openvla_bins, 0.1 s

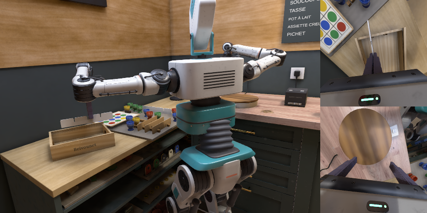R 461 -143 1452, 5 97 25, -92 14 -37, 128. L -380 54 1151, 6 97 25, 42 21 -88, 2. Base. Camera 457, -5 -97 -25

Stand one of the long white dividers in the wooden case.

128 128 128 128 128 128 255 120 133 123 128 124 127 1 128 128 128
